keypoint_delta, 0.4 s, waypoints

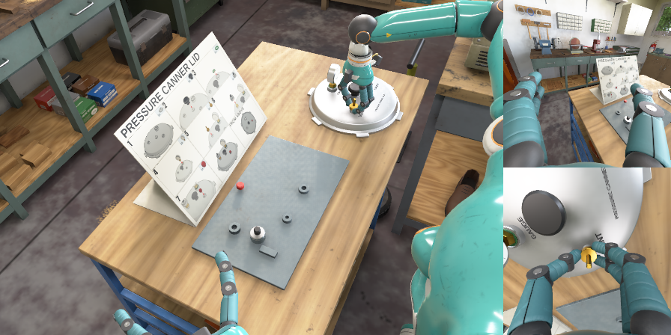R 235 800 930, 1 100 0, 63 -1 -77, 15, tips 0 -16 145, 12 15 147, -12 16 146. L -138 527 251, -56 7 83, 83 -2 56, 126, tips 0 75 145, 12 -74 147, -12 -74 147. Base. Camera 1709, -5 75 66, 100 7 0

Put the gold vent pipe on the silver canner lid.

R501501499526500494474500509t500512495i500490496m500489496 L499500499503500500501501503 B500500500
